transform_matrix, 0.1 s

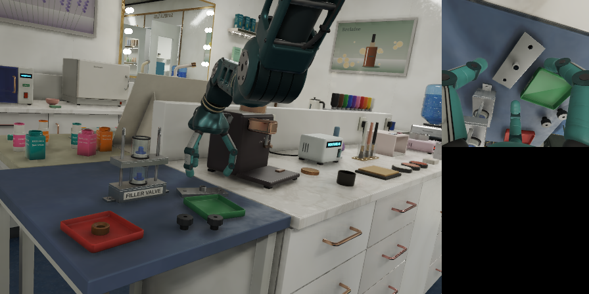R 365 -476 949, 0 0 -100, -70 71 0, 96, tips 0 -56 152, 49 28 152, -48 28 152. Camera 104 344 1160, 26 -95 -18, -95 -28 11
matrix: -0.712 -0.703 0.003 0.365 -0.703 0.712 0.002 -0.476 -0.004 -0.001 -1.000 0.949; gripper: 0.096; thumb: 0.000 -0.056 0.152; index: 0.049 0.028 0.152; middle: -0.048 0.028 0.152

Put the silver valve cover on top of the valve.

matrix: -0.712 -0.703 0.003 0.363 -0.703 0.712 -0.003 -0.478 0.000 -0.005 -1.000 0.945; gripper: 0.095; middle: -0.049 0.028 0.152
